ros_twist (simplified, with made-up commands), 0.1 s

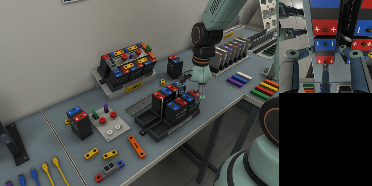R 298 -113 90, 0 2 -100, 83 -56 -1, 45, tips 0 -34 145, 28 17 146, -22 13 144. Base. Camera -11 444 584, 59 -52 -62, -67 -74 -1

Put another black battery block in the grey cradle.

twist: {linear: {x: 0.000, y: 0.000, z: 0.000}, angular: {x: 0.00, y: 0.00, z: 0.00}}
gripper: {position: 0.049}
thumb: {thumb_x: 0.000, thumb_y: 0.000, thumb_z: 0.000}
index: {index_x: 0.000, index_y: 0.000, index_z: 0.000}
middle: {middle_x: 0.000, middle_y: 0.000, middle_z: 0.000}
cmd_vel: {linear: {x: 0.000, y: 0.000}, angular: {z: 0.00}}
